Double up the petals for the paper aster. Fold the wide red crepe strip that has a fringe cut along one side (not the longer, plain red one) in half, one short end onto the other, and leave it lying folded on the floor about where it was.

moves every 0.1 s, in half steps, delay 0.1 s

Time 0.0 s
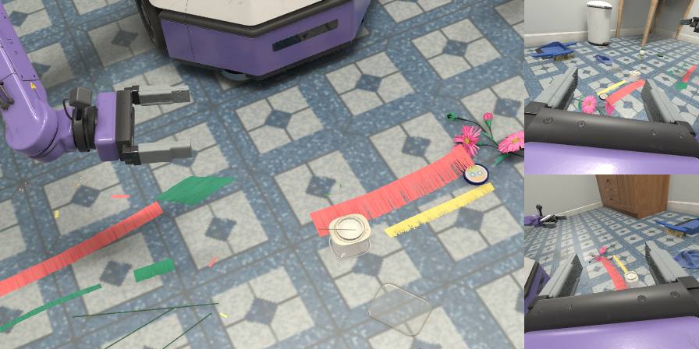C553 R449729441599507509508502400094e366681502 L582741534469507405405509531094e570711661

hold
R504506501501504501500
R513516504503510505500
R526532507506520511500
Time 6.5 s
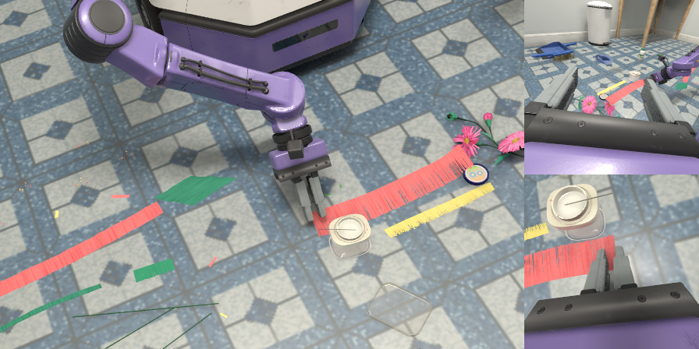C553 R492809449522573435405500468004e412720484 L582741534470507405405509531094e570712661

R497504500500500500495
hold
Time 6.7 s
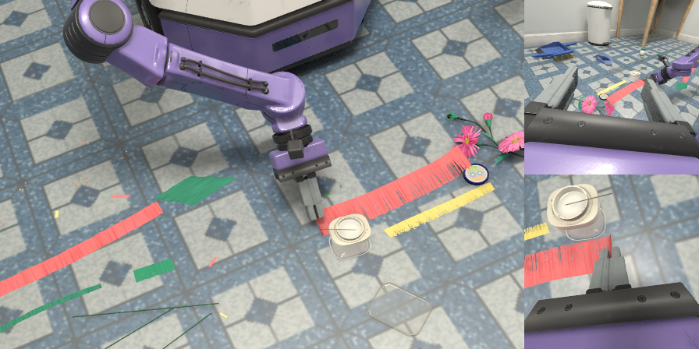C553 R492809449522573435405500468001e412720484 L582741534470507405405509531094e570712661

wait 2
R497498500
R494490500
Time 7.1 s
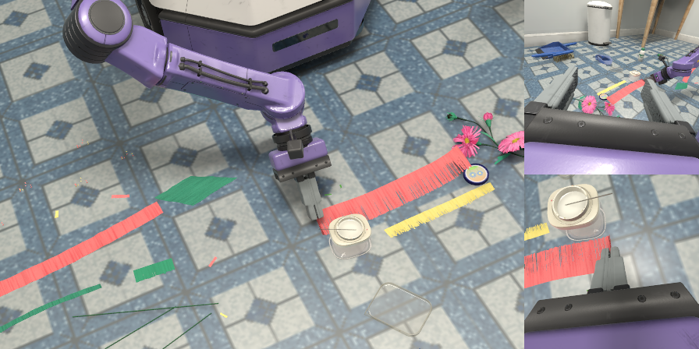C553 R492809449522573435405500468001e411720484 L582741534469507405405509531094e570712661

R493474502
R493454502
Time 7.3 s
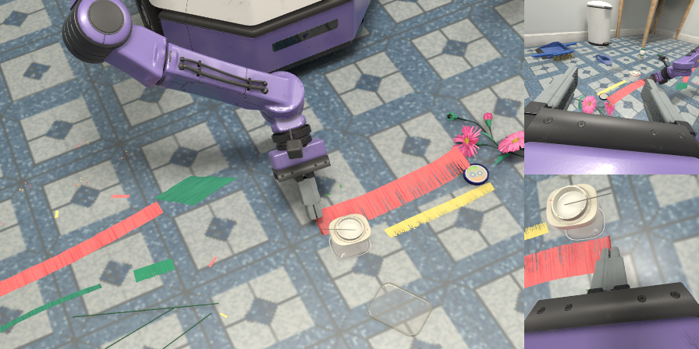C553 R492808449522573435405500468001e411720484 L582741534469507405405509531094e570712661

R493436502
R490424502
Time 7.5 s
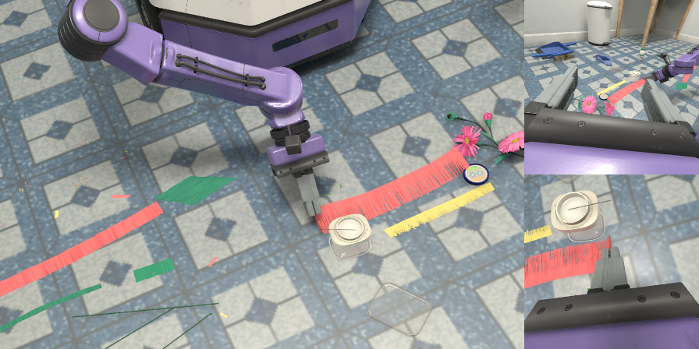C553 R491805450522573435405500468001e410719483 L582741534469507405405509531094e570712661

R490416502
R493412502
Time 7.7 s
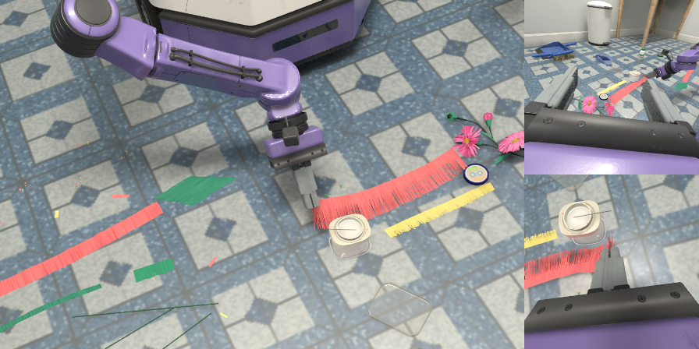C553 R491799450522573435405500468001e408715483 L582741534469507405405509531094e570712661

R496414502
R497420500
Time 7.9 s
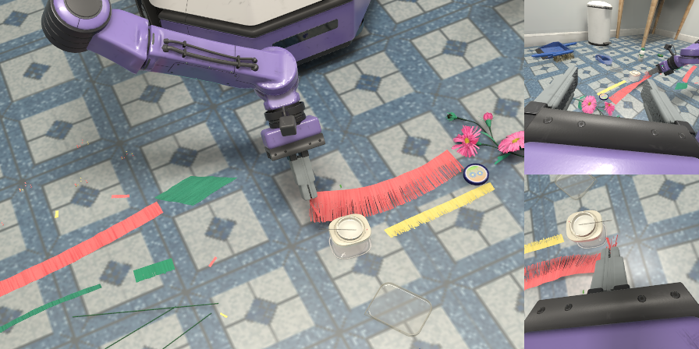C553 R490792450522573435405500468001e406712482 L582741534469507405405509531094e570712661

R497436500
R497460500
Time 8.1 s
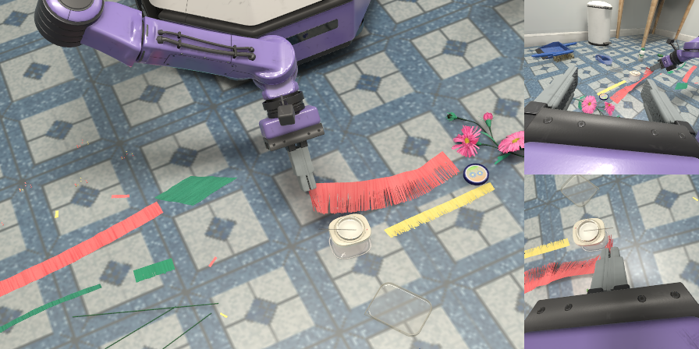C553 R490786450522573435405500468001e404708482 L582741534469507405405509531094e570712661

hold
hold
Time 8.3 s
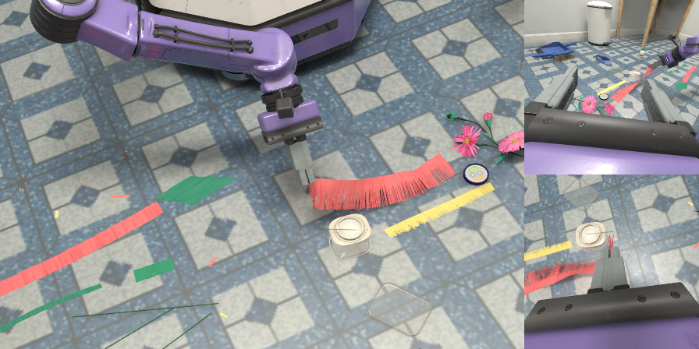C553 R490783450522573435405500468001e403706481 L582741534470507405405509531094e570712661

hold
hold
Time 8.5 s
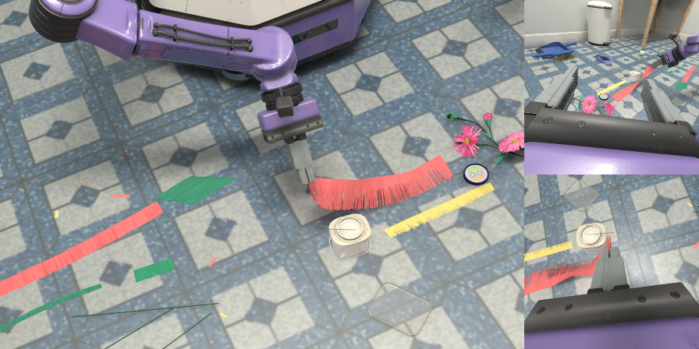C553 R490783450522573435405500468001e402705481 L582741534469507405405509531094e570712661

hold
hold
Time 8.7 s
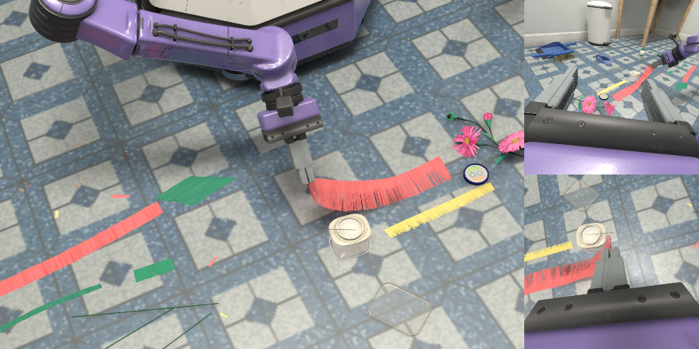C553 R490783450522573435405500468001e402705481 L582741534469507405405509531094e570712661

hold
hold
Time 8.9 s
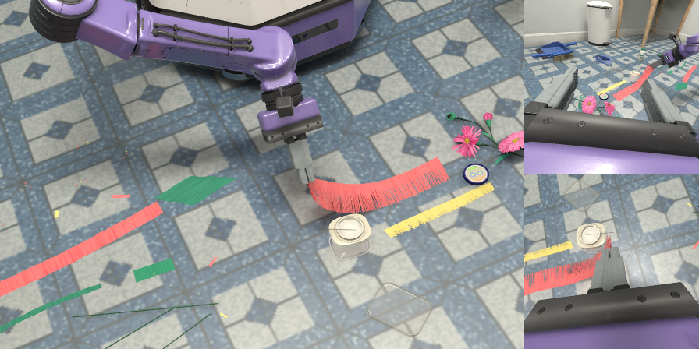C553 R490783450522573435405500468001e402705481 L582741534469507405405509531094e570712661

hold
hold
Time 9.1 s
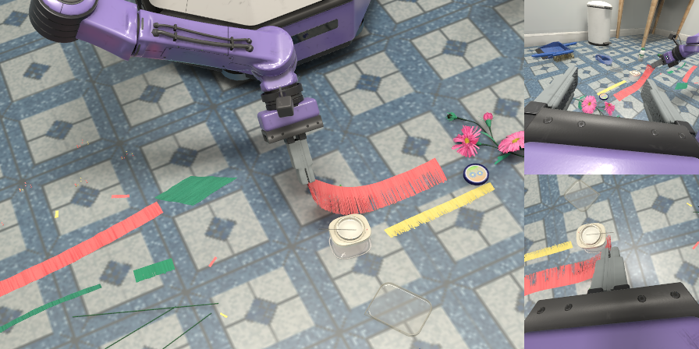C553 R490783450522573435405500468001e402705481 L582741534469507405405509531094e570712661

hold
hold
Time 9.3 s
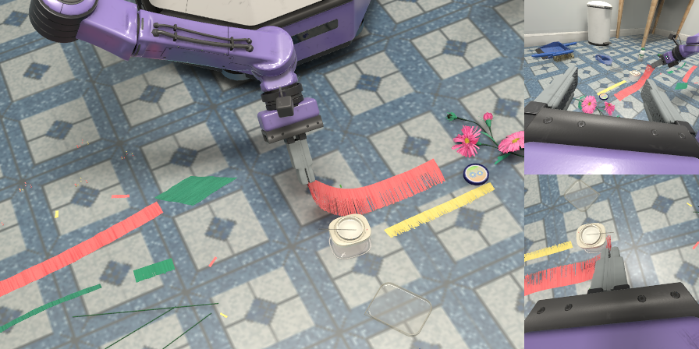C553 R490783450522573435405500468001e402705481 L582741534469507405405509531094e570712661

hold
hold
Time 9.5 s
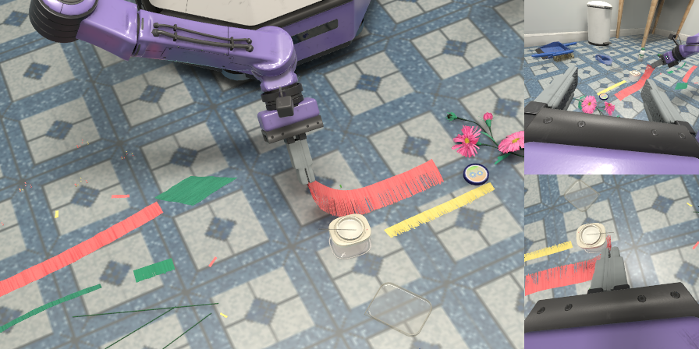C553 R490783450522573435405500468001e402705481 L582741534469507405405509531094e570712661

hold
R522496509
R545494519
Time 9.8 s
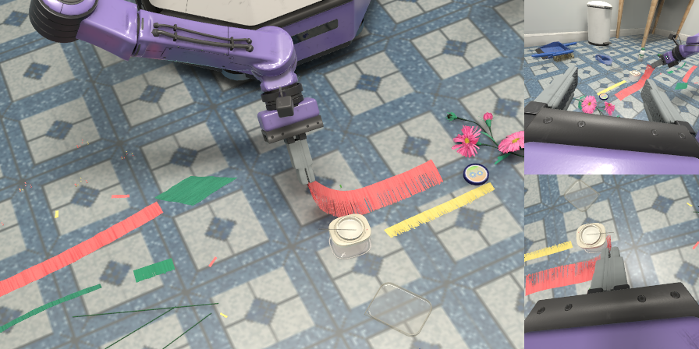C553 R490783450522573435405500468001e402705481 L582741534469507405405509531094e570712661

R573494533499502499500e570514493
R590496541497502500500
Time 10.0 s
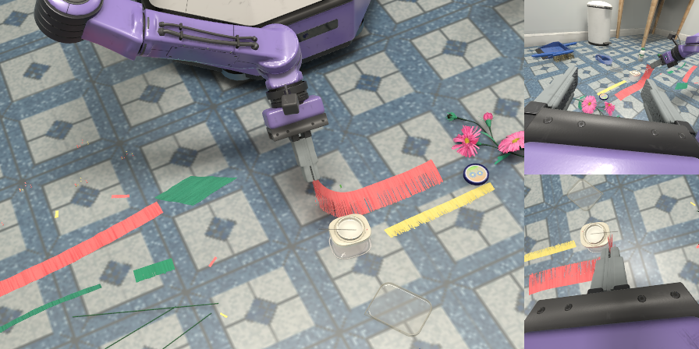C553 R493782451522573435405500468001e404705481 L582741534469507405405509531094e570712661

R599502546
R603508547497502500500
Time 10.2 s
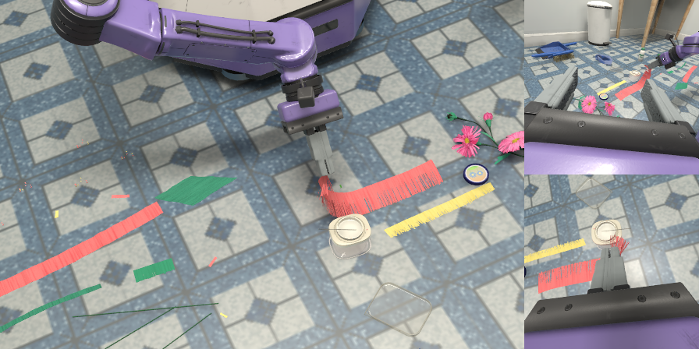C553 R502782455521572434405500469001e414707480 L582741534469507405405509531094e570712661

R605516548496502499500
R605520548
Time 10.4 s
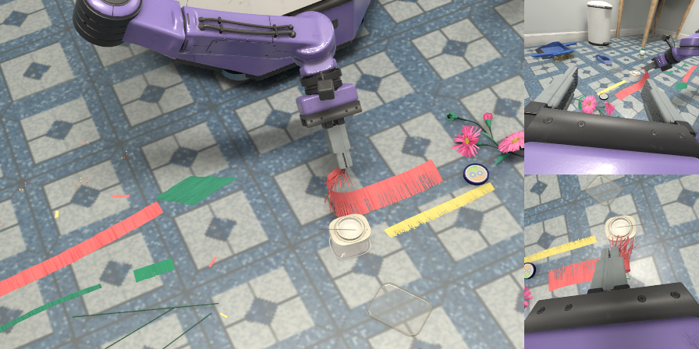C553 R507783458521572434405499469001e419708481 L582741534469507405405509531094e570712661

R605526548497502497500
R603530547497502497500
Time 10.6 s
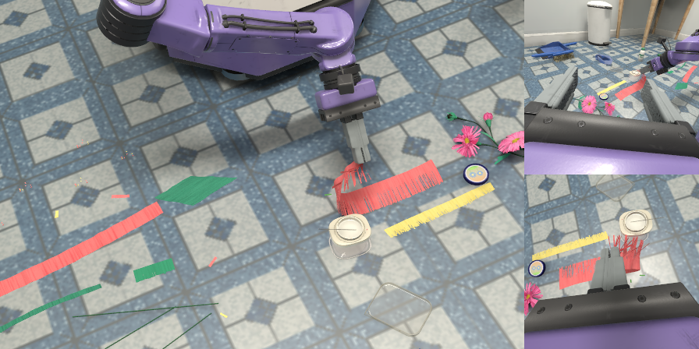C553 R515784461521571433405499470001e427710482 L582741534469507405405509531094e570712661

R600538547497502497500
R597542544
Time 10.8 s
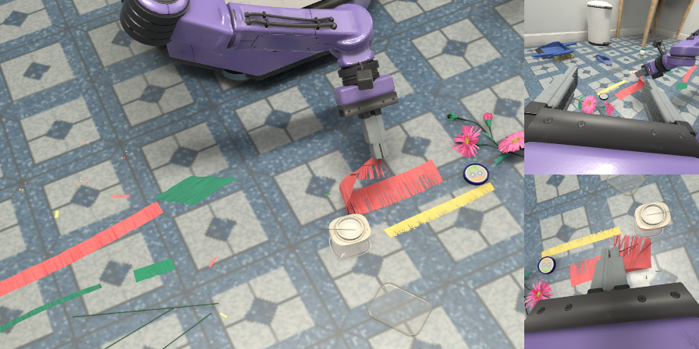C553 R523787465520571432404500471001e435712484 L582741534470507405405509531094e570712661

R594550545497502497500
R590556541
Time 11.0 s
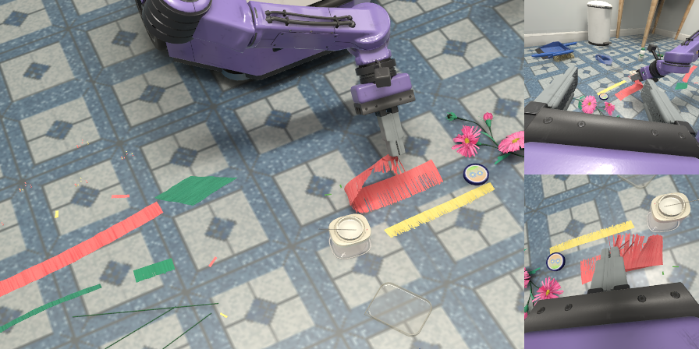C553 R530790468520570432404500471001e443715488 L582741534470507405405509531094e570712661

R580562537
R568564532497500500500
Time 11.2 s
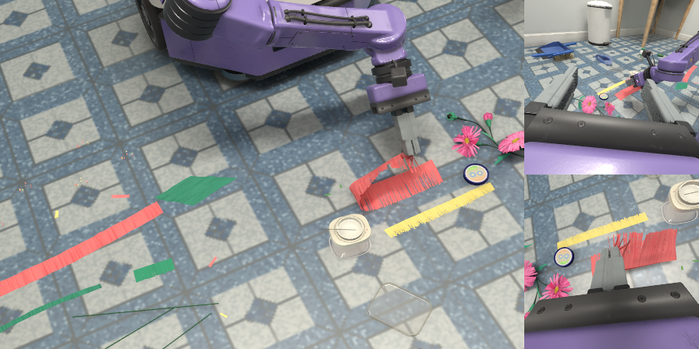C553 R537794471520570431404500472001e450719492 L582741534470507405405509531094e570712661

R554562524
R539558519499500499500
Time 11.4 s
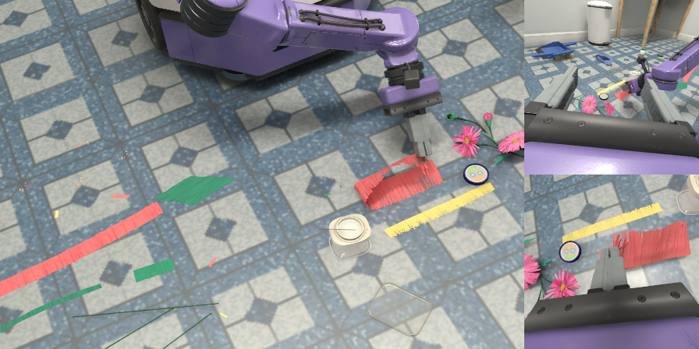C553 R543799473520569431404500472001e456723498 L582741534470507405405509531094e570712661

R528548514
R517538508
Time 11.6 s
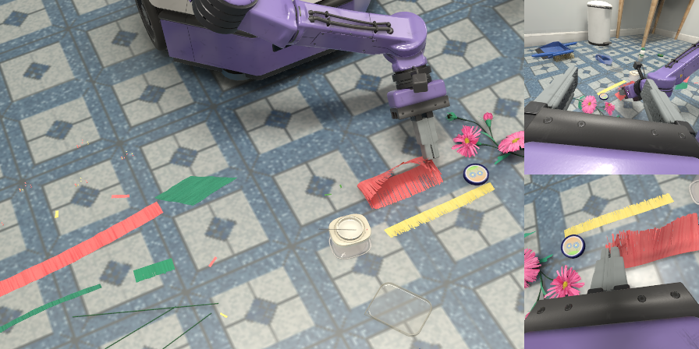C553 R546804475520569430404499472001e460726503 L582741534469507405405509531094e570712661

R512524505
R509514502499498499514
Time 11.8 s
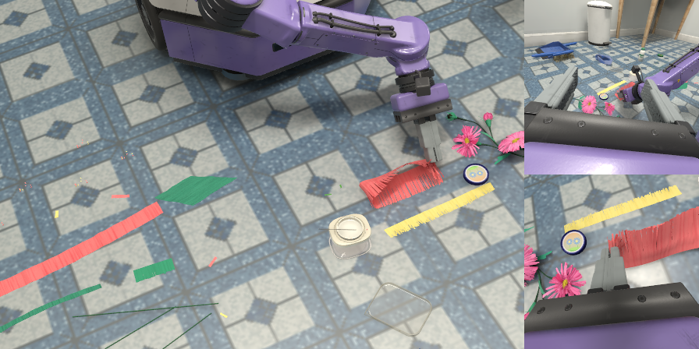C553 R547806475520569430404500472001e462729506 L582741534469507405405509531094e570712661

R509506502
R509498502500500500500
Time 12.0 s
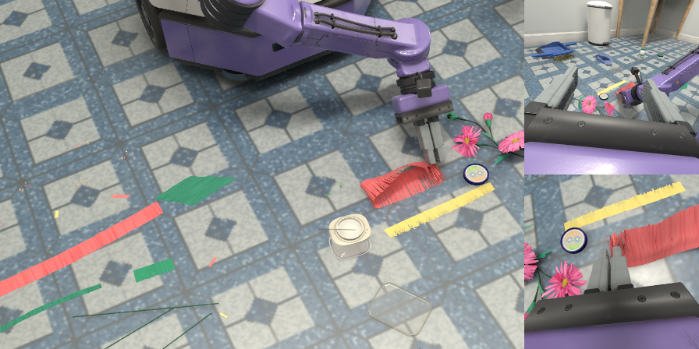C553 R548807476520569430404500472015e463730508 L582741534469507405405509531094e570712661

R506480503500500500500
R496458499
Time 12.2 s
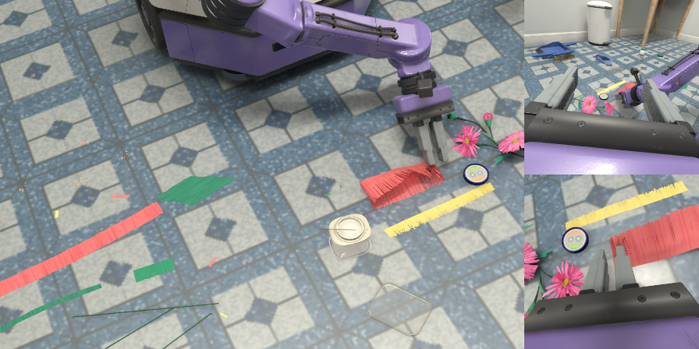C553 R548807476520569430404500472015e463730508 L582741534469507405405509531094e570712661

R475440489
R453434477
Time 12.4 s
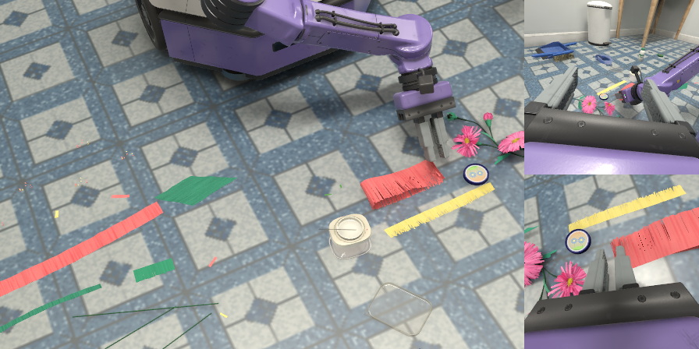C553 R548804476520569430404500472015e463729507 L582741534469507405405509531094e570712661

R430446467
R416462459500500500485
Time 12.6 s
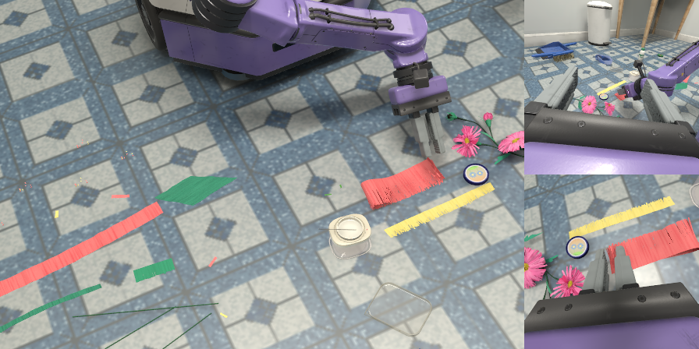C553 R545799474521569430404500472015e460725502 L582741534469507405405509531094e570712661

R404482454
R401494454
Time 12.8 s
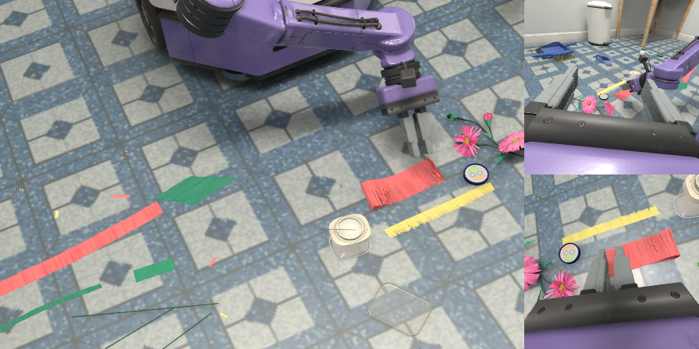C553 R539796471521569430404500472000e455722496 L582741534469507405405509531094e570712661

R407502457
R420504463
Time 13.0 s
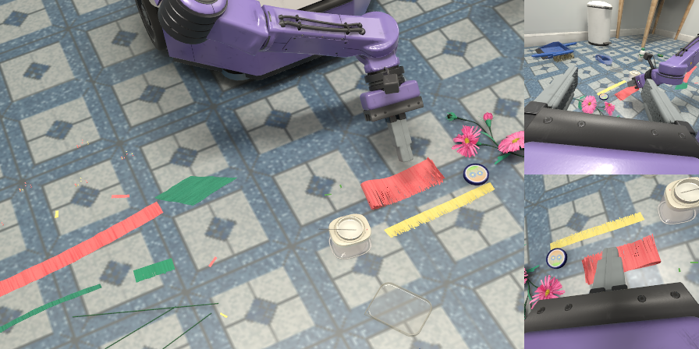C553 R531796468521568430404500471000e449720492 L582741534469507405405509531094e570712661

R445504475
R470502486
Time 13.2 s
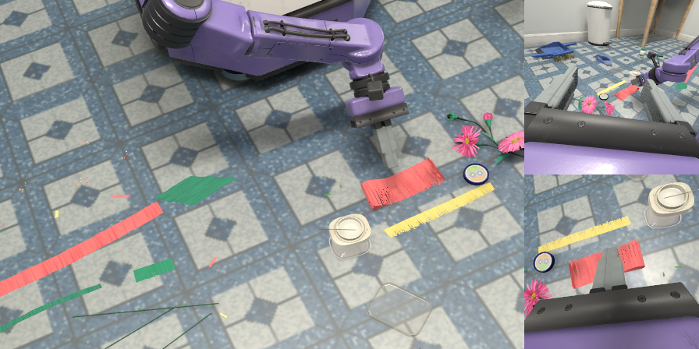C553 R525796465521569430404500472000e443719488 L582741534469507405405509531094e570712661

hold
hold
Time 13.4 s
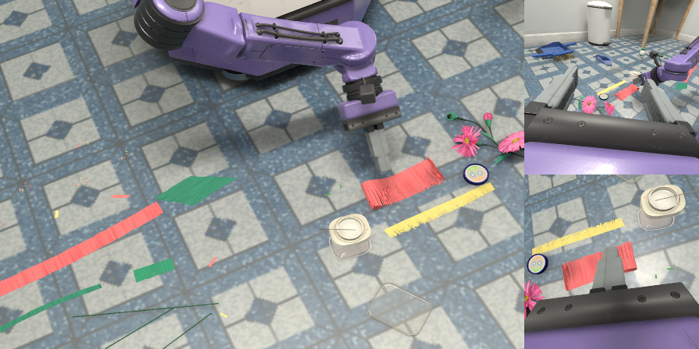C553 R523796464521569430404500472000e440718487 L582741534469507405405509531094e570712661

hold
hold
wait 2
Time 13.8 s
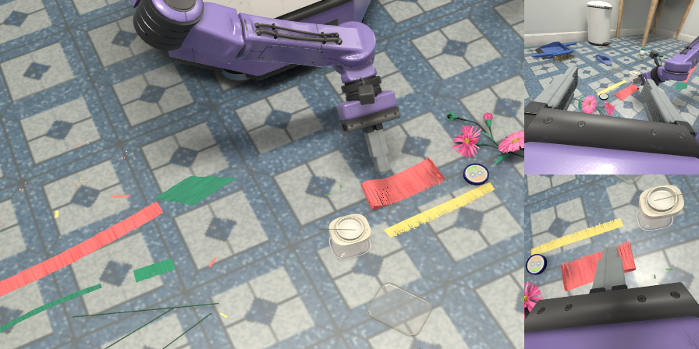C553 R523797464521569430404500472000e439718487 L582741534469507405405509531094e570712661

hold
R481508494
R464516486e468510493
R454532483
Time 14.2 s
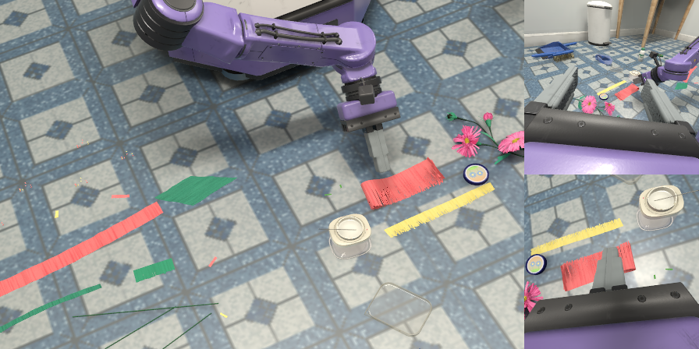C553 R522797464521569430404500472000e439718487 L582741534469507405405509531094e570712661

R455544484
R467550486
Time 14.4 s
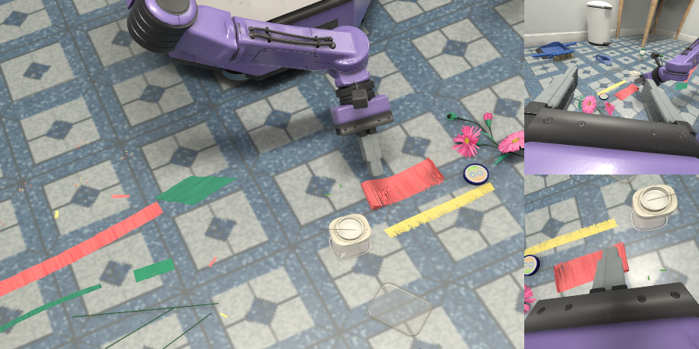C553 R519798463521569430404500472000e436719486 L582741534469507405405509531094e570712661

R477552493
R488544495
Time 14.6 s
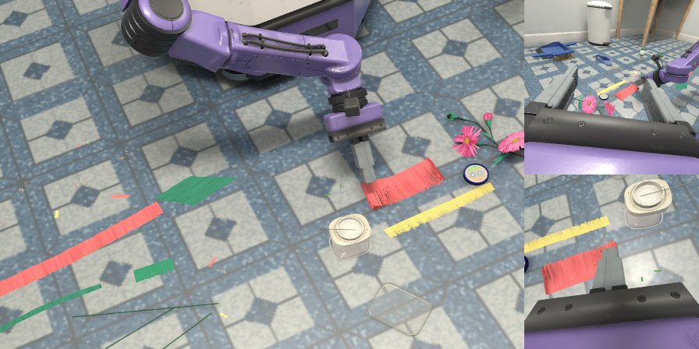C553 R516802462521569430404500472000e434721486 L582741534469507405405509531094e570712661

R494534500
R499520499
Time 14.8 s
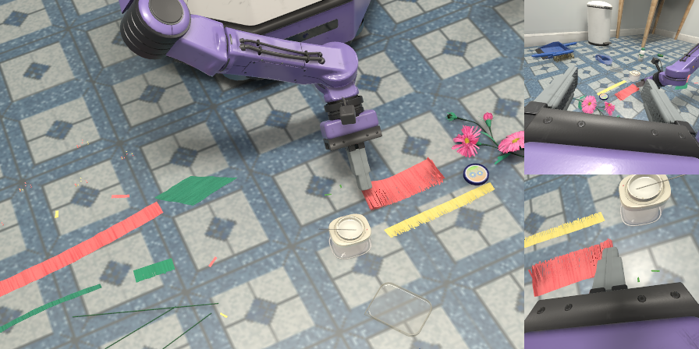C553 R515806461521569430404500472000e434723487 L582741534469507405405509531094e570712661

hold
hold
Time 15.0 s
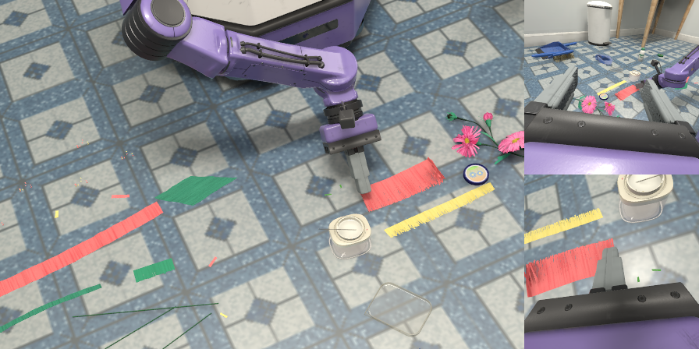C553 R514808461521569430404500472000e434724488 L582741534469507405405509531094e570712661

R500502500
hold
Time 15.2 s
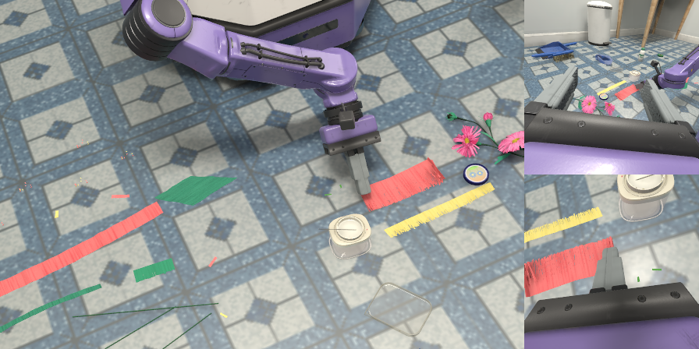C553 R514809461521569430404500472000e434724488 L582741534469507405405509531094e570712661

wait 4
R499482501
R499462504
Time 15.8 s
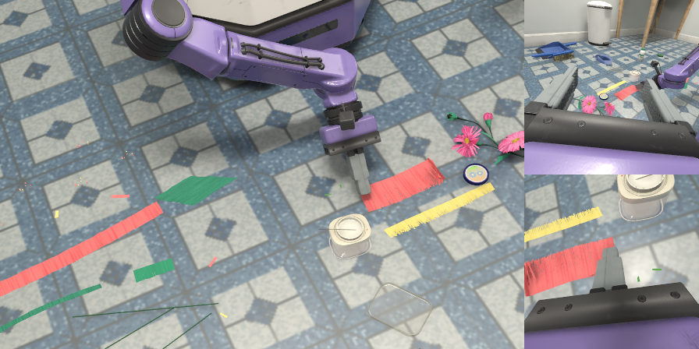C553 R514809461521569430404500472000e434724488 L582741534469507405405509531094e570712661

R496434510
R494416519500500500530
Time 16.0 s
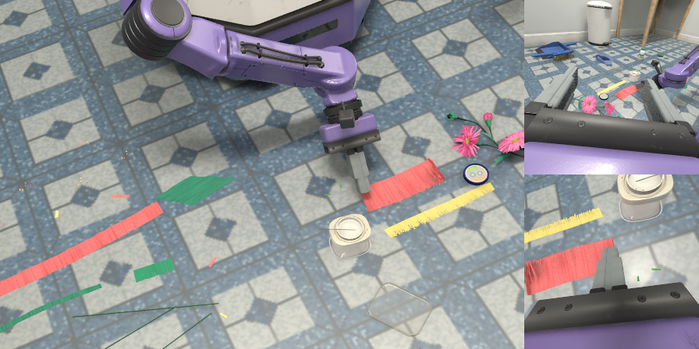C553 R514807461521568430404500472000e434723487 L582741534469507405405509531094e570712661

R490406532
R487404542500502500540
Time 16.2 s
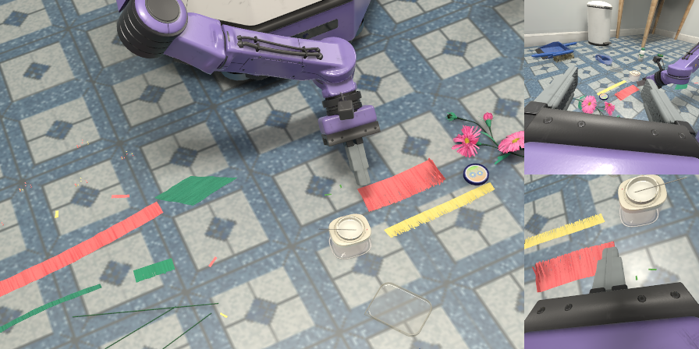C553 R514801462521569430404500472007e432720486 L582741534469507405405509531094e570712661

R486408552501500501530
R483414558501502501540
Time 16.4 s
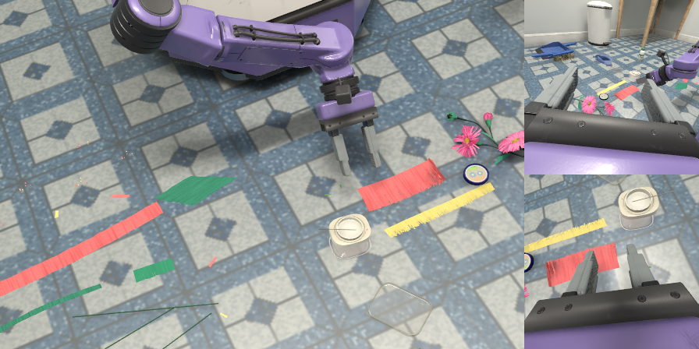C553 R513794465521568430404501472047e431715484 L582741534469507405405509531094e570712661

R484430553500500503534
R487444547
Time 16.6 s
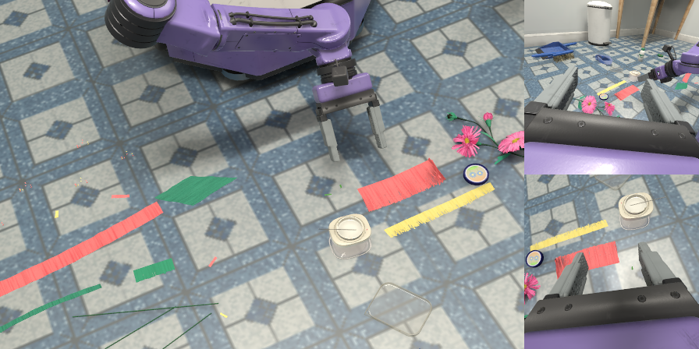C553 R512787469521569430404501472087e430711482 L582741534469507405405509531094e570712661

R490466532499500501500
hold
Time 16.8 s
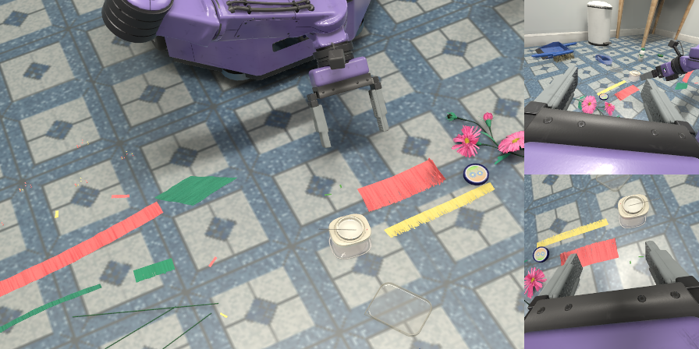C553 R511782473520569430404500472094e430707482 L582741534469507405405509531094e570712661

hold
hold
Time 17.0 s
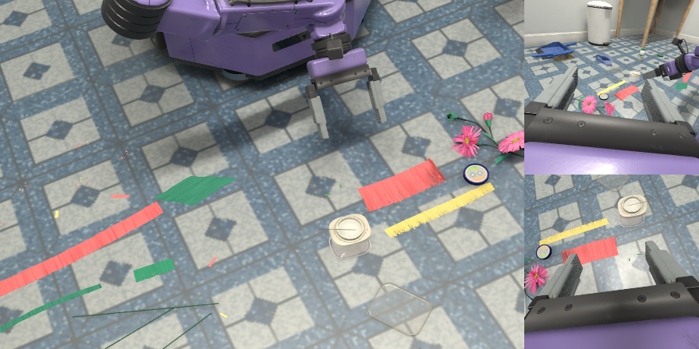C553 R510780475520569430404500472094e430706482 L582741534469507405405509531094e570712661

hold
hold
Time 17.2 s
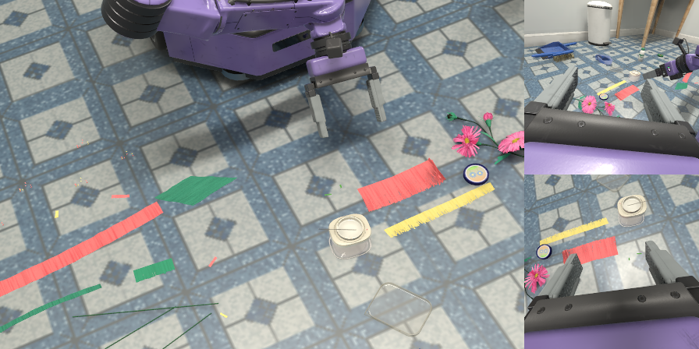C553 R510780475520569430404500472094e430706482 L582741534469507405405509531094e570712661

hold
hold
